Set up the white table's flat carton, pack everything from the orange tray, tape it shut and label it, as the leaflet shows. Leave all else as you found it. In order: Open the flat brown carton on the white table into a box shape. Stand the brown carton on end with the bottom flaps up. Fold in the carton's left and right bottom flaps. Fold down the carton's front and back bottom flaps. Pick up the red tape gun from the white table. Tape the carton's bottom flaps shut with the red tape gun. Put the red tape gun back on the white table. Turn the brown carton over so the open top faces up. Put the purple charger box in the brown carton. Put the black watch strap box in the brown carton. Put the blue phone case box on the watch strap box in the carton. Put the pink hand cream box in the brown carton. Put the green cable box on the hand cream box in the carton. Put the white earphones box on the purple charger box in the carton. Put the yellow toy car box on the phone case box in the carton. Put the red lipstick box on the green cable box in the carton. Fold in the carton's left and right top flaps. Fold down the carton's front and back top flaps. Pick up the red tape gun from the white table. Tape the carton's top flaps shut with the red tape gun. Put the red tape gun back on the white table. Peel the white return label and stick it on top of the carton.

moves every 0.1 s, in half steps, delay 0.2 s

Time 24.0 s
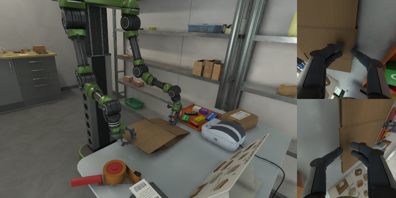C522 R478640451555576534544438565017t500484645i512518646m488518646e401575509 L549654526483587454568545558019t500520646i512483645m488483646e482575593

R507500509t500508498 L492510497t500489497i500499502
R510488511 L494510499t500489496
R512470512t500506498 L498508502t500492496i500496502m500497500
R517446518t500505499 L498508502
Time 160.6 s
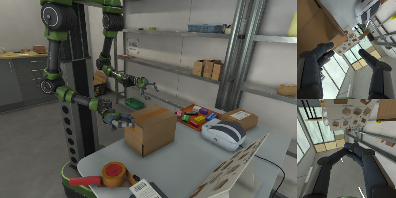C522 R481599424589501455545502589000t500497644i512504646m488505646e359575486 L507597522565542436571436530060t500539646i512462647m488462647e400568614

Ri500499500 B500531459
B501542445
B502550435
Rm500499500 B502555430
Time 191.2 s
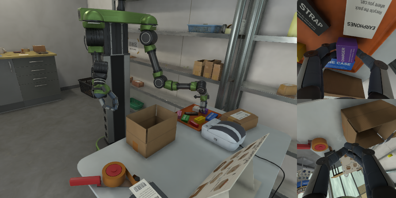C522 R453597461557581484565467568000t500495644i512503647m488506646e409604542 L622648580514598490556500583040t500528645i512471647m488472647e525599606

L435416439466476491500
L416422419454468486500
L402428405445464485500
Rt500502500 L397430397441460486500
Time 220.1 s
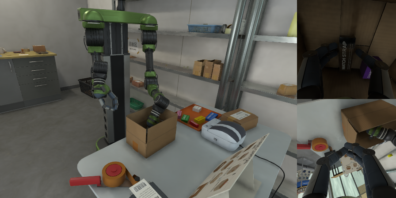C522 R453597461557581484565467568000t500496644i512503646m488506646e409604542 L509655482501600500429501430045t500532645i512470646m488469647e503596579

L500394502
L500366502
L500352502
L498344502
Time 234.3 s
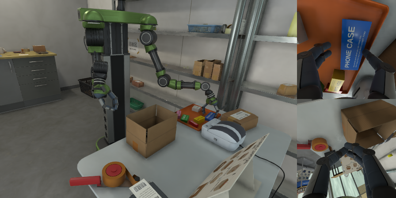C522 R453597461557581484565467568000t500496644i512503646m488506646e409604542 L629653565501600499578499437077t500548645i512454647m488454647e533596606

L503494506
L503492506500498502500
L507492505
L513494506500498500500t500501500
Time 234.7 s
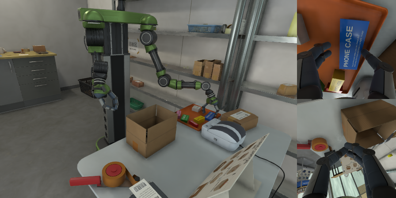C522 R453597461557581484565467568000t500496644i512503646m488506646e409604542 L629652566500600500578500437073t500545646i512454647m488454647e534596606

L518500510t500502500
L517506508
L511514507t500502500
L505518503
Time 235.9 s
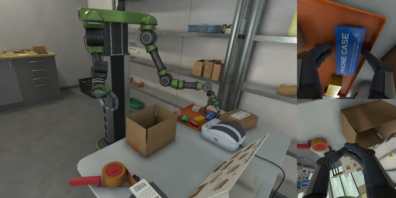C522 R453597461557581484565467568000t500496644i512503646m488506646e409604542 L633655568500600500579500438071t500544646i512456647m488456647e537594605

Lt500499500i500501500m500500499
Lt500496499i500502500m500501500
Lt500493498i500504499m500504499
Lt500491498i500506499m500506499
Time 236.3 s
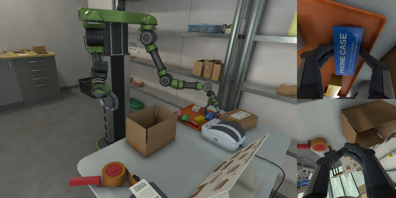C522 R453597461557581484565467568000t500496644i512503646m488506646e409604542 L633655568500600500579500438057t500537646i512463647m488463646e537594605

Lt500491498i500508499m500508499
Li500509499
Lt500492499
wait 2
L498486500
L498472500
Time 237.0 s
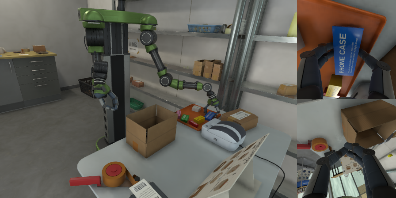C522 R453597461557581484565467568000t500496644i512503646m488506646e409604542 L633655568500600500579500438055t500535645i512463647m488464646e537594605

L498448500
L494426499500502500500
L482410488500506500500
L462404475500514500500
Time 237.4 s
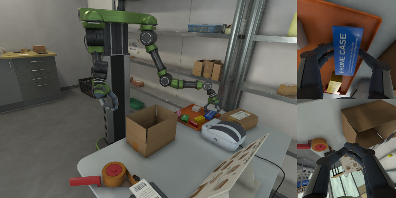C522 R453597461557581484565467568000t500496644i512503646m488506646e409604542 L633649568500600500579500438055t500536645i512464647m488464646e536595606

L437406454500524500500
L414410437500534500500
L399414425500540500500
L392420420500544502500
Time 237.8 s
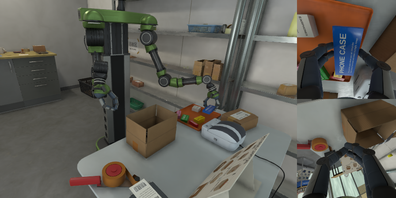C522 R453597461557581484565468568000t500496644i512503646m488506646e409604542 L627637563501600500573500432055t500536645i512464647m488464646e534595605

L388424419500546502500
L385428415500546502500
L383434414500548502500
L380438412500548502500
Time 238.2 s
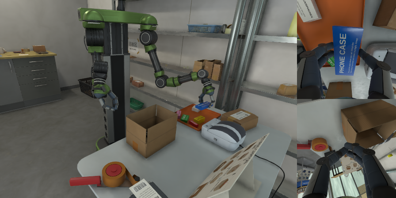C522 R453597461557581484565467568000t500496644i512503646m488506646e409604542 L608623549501600500553500415055t500536645i512464647m488464646e527598602

L379444412500548502500
L379448412500548502500
L378452410498550502500
L378454410498550502500
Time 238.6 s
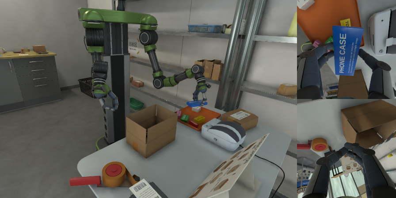C522 R453597461557581484565467568000t500496644i512503646m488506646e409604542 L589614535501600501529501404055t500536645i512464647m488464646e523598598

L376458408498550502500
L376462408500550500500
L374466409500550500500
L374468409500550500500
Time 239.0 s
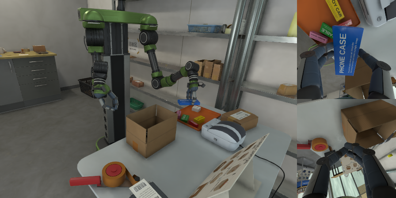C522 R453597461557581484565467568000t500496644i512503646m488506646e409604542 L570607521501600500502500400055t500536645i512464647m488464646e520598592

L374472407498550502500
L374476407500550502500
L374482407498550502500
L374490409500552502500
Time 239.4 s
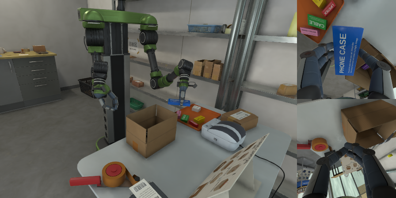C522 R453597461557581484565467568000t500496644i512503646m488506646e409604542 L551603506501600501475501403055t500536645i512464647m488464646e517595583

L374498409500552502500
L374502409498552502500
L376508410498550502500
L383512418498546500500
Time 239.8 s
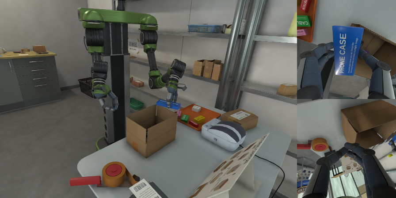C522 R453597461557581484565467568000t500496644i512503646m488506646e409604542 L533602493501600501452501412055t500536645i512464647m488464646e514593576

L406510433498536500500
L433508453498526500500
L462504473498516502500
hold
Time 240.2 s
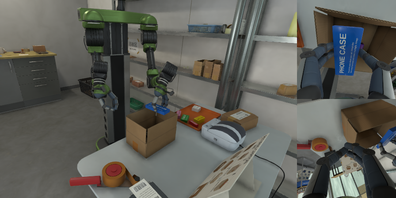C522 R453597461557581484565467568000t500496644i512503646m488506646e409604542 L515604479501600501432501427055t500536645i512464647m488464646e508588566

hold
L498498502
hold
hold
hold
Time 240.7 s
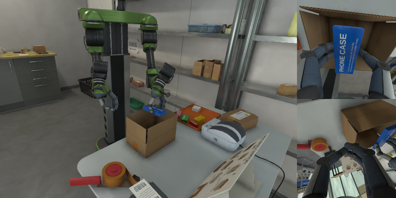C522 R453597461557581484565467568000t500496644i512503646m488506646e409604542 L512604477500600500429500430055t500536645i512464647m488464646e508587565

hold
L503498504
hold
hold
L501500504
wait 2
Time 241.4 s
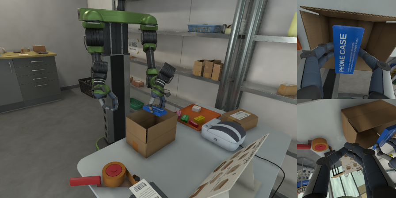C522 R453597461557581484565467568000t500496644i512503646m488506646e409604542 L513604478500600500429500430055t500536645i512464647m488464646e508587565

hold
L501510504
L499524504
L497554507
L495578509
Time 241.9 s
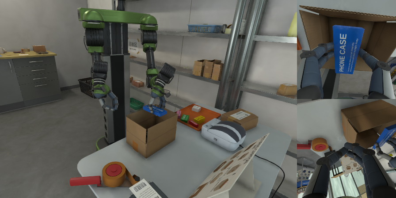C522 R453597461557581484565467568000t500496644i512503646m488506646e409604542 L513605478500600500429500430055t500536645i512464647m488464646e508587565

L493602511
L491614511
L493622509
L495624507
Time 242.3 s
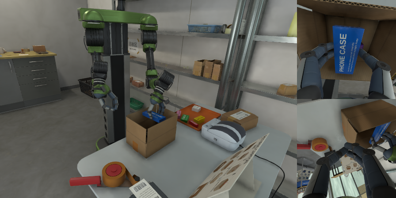C522 R453597461557581484565467568000t500496644i512503646m488506646e409604542 L512620479500600501429500430055t500536645i512464647m488464646e506591571

L497626507
L499620504
L501600504
L500572502
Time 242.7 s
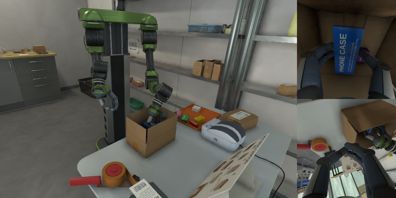C522 R453597461557581484565467568000t500496644i512503646m488506646e409604542 L511640479500600501429500430055t500536645i512464647m488464646e505594575

L500544502
L500526502
L501514504
Lt500494500i500506499m500505500
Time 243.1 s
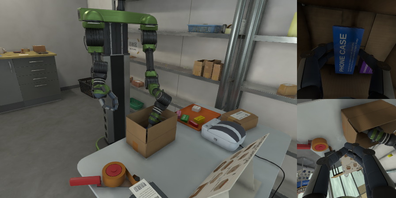C522 R453597461557581484565467568000t500496644i512503646m488506646e409604542 L511649479500600500429500430055t500536645i512464647m488464646e505594576

Lt500498500i500502500m500502500
Lt500501500i500499500m500499500
L498498502t500502500i500498500m500498500
Lt500503500i500496500m500496500
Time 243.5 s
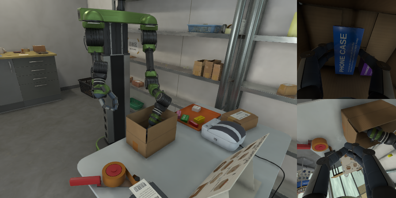C522 R453597461557581484565467568000t500496644i512503646m488506646e409604542 L511650480500600500429500430056t500537646i512463647m488463647e505594576

Lt500504500i500495500m500495500
Lt500505500
hold
hold
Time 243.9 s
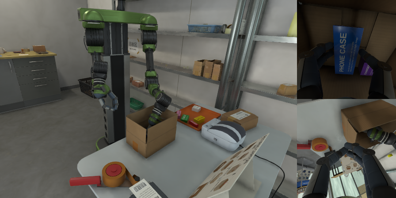C522 R453597461557581484565467568000t500496644i512503646m488506646e409604542 L511650480500600500429500430064t500540646i512459647m488460647e505594576

hold
hold
Rt500502500
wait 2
L500482502
Rt500501499 L500460502
L500422500
L500388502
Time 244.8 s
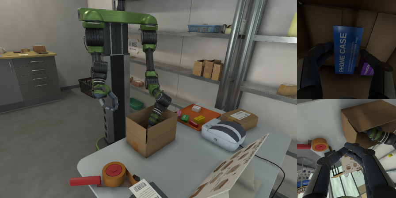C522 R453597461557581484565467568000t500496645i512504646m488506646e409604542 L511649480500600500429500430068t500543646i512458647m488458646e505594576

L500360500
L500346502
L500340502500500498500
L503346506499504496500t500496500i500504500m500504500
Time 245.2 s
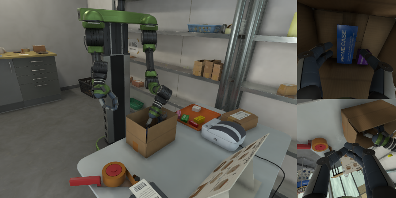C522 R453597461557581484565467568000t500496644i512504646m488506646e409604542 L511633479500600500429500430068t500543646i512458647m488458646e505593574

L513372518494514485500t500488500i500512500m500512500
L527406531486524474500t500488500m500512500
L539440545478536461500t500496500i500503500m500502500
L546462554473544451500t500496499i500504499m500503499
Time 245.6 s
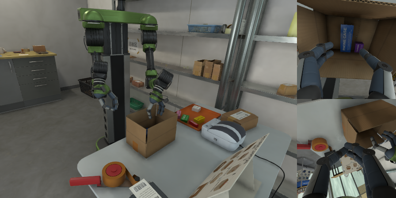C522 R453597461557581484565467568000t500496644i512504646m488506646e409604542 L512610480504600498427501432055t500536646i512464647m488464647e506591570

L551476559470550446500t500496500i500504500m500503500
L551480559470552444500t500497500i500503500m500503500
L551484557474552443500t500494499i500504499m500505500
L548484556476552443500t500499500i500501500m500501500
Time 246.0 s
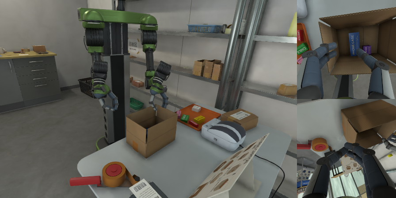C522 R453597461557581484565467568000t500496644i512504646m488506646e409604542 L520603488526594479414513450044t500530645i512470647m488469646e504596580

L548486552478552443500t500496499i500504499m500503499
L546488552482554442500t500501500i500501500m500501500
L543490550484554442500
L541490549488554441500t500502501i500499501
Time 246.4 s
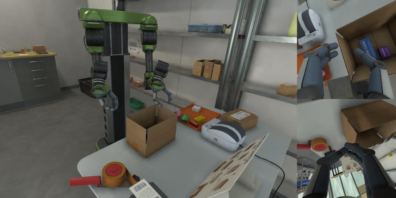C522 R453597461557581484565467568000t500496644i512504646m488506646e409604542 L527601495543581460410532469039t500528645i512472646m488472646e502601591

L539492547490556441500
L535494548492556441500
L533498548494556440500
L529500548496556440500
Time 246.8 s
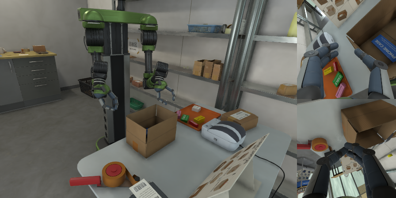C522 R453597461557581484565467568000t500496644i512504646m488506646e409604542 L535599502550560437421561494040t500529646i512472647m488472646e499604608

L527502549500556439500
L525504549504556441500
L523506549506558441500
L521508550508558442500
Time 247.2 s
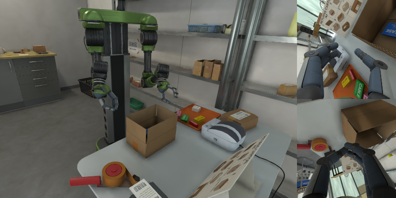C522 R453597461557581484565467568000t500496644i512504646m488506646e409604542 L540599509545542421446583514040t500529646i512472647m488472646e495605620

L519512550510558442500
L519516552514558443500
L517520552516558443500
L517524552518558445500
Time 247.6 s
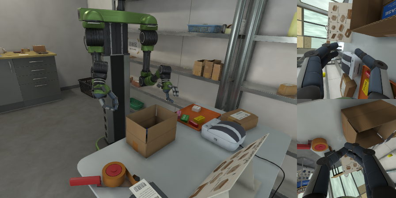C522 R453597461557581484565467568000t500496644i512504646m488506646e409604542 L543600517530534411481594529040t500529646i512472647m488472646e490605627

L516528554523556446500
L516528554525556446500
L516532556527556448500
L516534556529558449500
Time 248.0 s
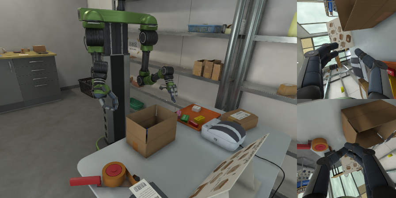C522 R453597461557581484565467568000t500496644i512504646m488506646e409604542 L546604525512537408520590539040t500529646i512472647m488472646e486604630

L518536558531558451500
L518538558533558451500
L521540560536558453500
L523542561538556454500
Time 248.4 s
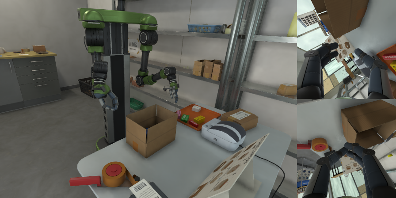C522 R453597461557581484565467568000t500496644i512504646m488506646e409604542 L548609532497548412551576540040t500529646i512472647m488472646e484604630

L525544561540556456500
L525546561541556458500
L527548561543556460500
L529548561545556459500
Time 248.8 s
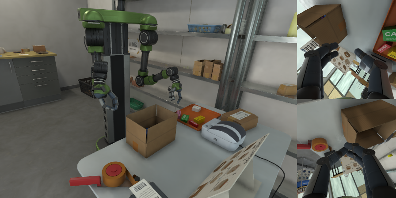C522 R453597461557581484565467568000t500496644i512504646m488506646e409604542 L552617543485569429582549530040t500529646i512472647m488472646e485604628

L532548558547554461500
L534550558549554463500
L536552555552554464500
L538552555554554466500
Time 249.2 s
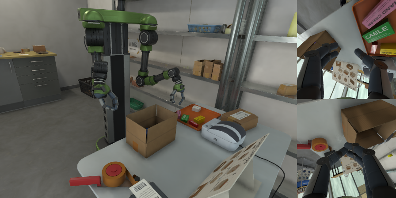C522 R453597461557581484565467568000t500496644i512504646m488506646e409604542 L556625553484586452596525512040t500529646i512472647m488472646e486604627

L538552553552552468500
L535548550550548471500
L528540540541540476500
L520530529530530482500
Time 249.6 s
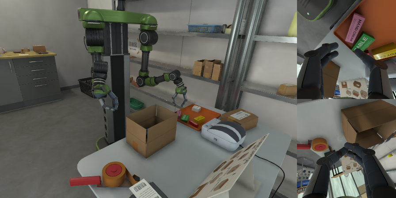C522 R453597461557581484565467568000t500496644i512504646m488506646e409604542 L563634562491598483599507488040t500529646i512472647m488472646e487605626

L511518519
L506508511507508493500
hold
hold
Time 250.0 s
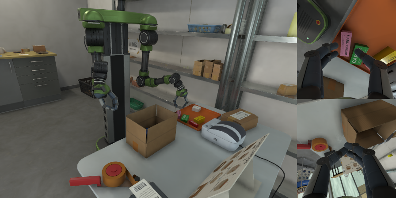C522 R453597461557581484565467568000t500496644i512504646m488506646e409604542 L566638567499600499596500472040t500529646i512472647m488472646e486604627

L498498500500500500500
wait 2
L497512507500498500500
L494526513500496500500
L494538515
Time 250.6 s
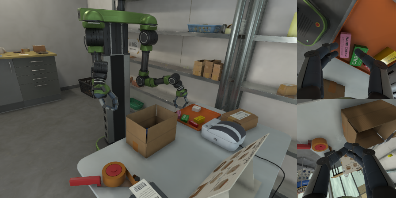C522 R453597461557581484565467568000t500496644i512504646m488506646e409604542 L566639567500600500596500472040t500529646i512472647m488472646e486604627

L495540511
L497540507
L499538504
L498538502
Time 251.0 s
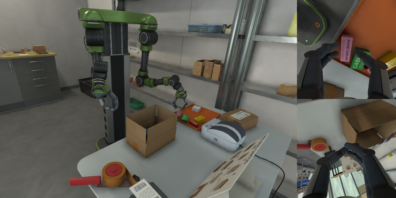C522 R453597461557581484565467568000t500496644i512504646m488506646e409604542 L565644569500600500596500473040t500529646i512472647m488472646e484604629

L498534502
L498528500
L500522500
hold
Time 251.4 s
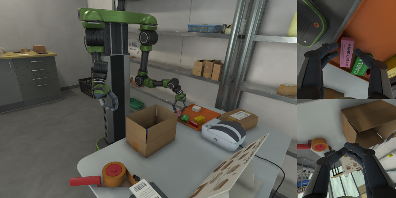C522 R453597461557581484565467568000t500496644i512504646m488506646e409604542 L565650569500600500596500474040t500529646i512472647m488472646e483604629

hold
L498502502
Lt500491500i500509500m500508500
Lt500488500i500512500m500511500
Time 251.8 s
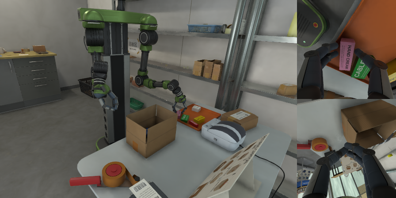C522 R453597461557581484565467568000t500496644i512504646m488506646e409604542 L565652569500600500596500474040t500529646i512472647m488472646e483604629

Lt500489500i500512500m500511500
Lt500499499i500500499m500500499
Lt500496497i500502498m500502498
Lt500492496i500505497m500505498
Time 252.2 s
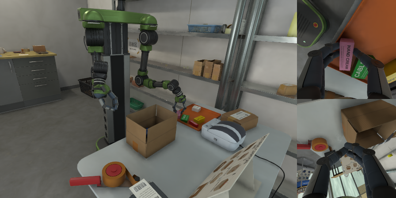C522 R453597461557581484565467568000t500496644i512504646m488506646e409604542 L565652569500600500596500474029t500523647i512477648m488477647e483604629

hold
R498498502 Lt500492498i500507499m500507499
hold
hold
